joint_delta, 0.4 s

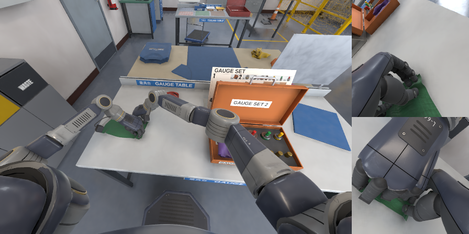R joints -22 70 -77 32 93 -50 -43, 509 241 17, 0 1 -100, 10 100 1, 5, tips 15 35 125, 24 54 126, 6 56 126, -10 40 66, -22 39 59. L joints 67 64 -92 83 101 -79 -84, 425 248 16, 1 0 -100, 10 100 0, 8, tips 14 -34 125, 24 -58 125, 6 -56 125, -10 -40 66, -21 -39 60. Torso joints 553. Base. Head 5 52. Camera 106 8 607, 61 5 -79, 9 -100 0

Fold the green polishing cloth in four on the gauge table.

R500497501498501502496495t500502499i500492499m500491499r500500499l500501500 L499497498496499501497492t501499499i500506500m500508500r500500500l500500500 B500500500
